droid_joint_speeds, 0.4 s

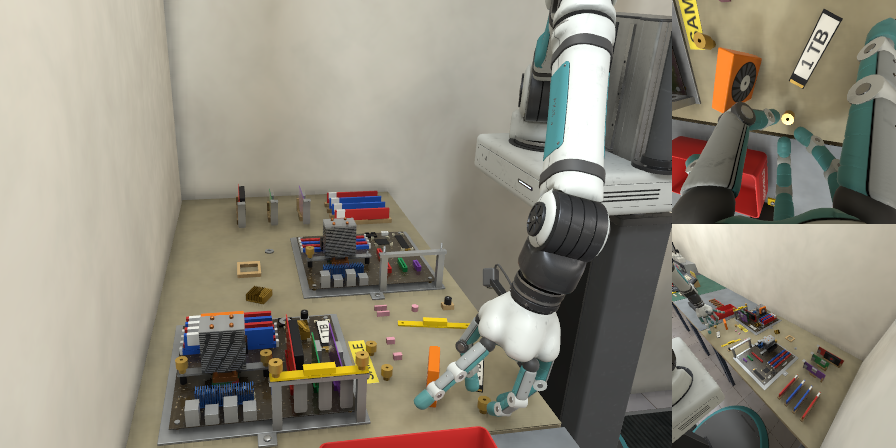R joints -63 48 89 -20 45 -49, 386 504 838, 22 -11 -97, -57 79 -22, 27, tips 0 -22 146, 111 -36 131, 13 17 147, -12 17 146, -112 -36 130. Torso joints 673. Base. Camera 706 1086 1332, -18 -91 -38, -98 18 1

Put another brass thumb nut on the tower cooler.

[0.01, 0.02, 0.06, -0.03, -0.08, 0.01, 0.83, 0.000, 0.000, 0.000, 0.000, 0.000, 0.000, 0.000, 0.000, 0.000, 0.000, 0.000, 0.000, 0.000, 0.000, 0.000, 0.000, 0.000, 0.000, 0.000]
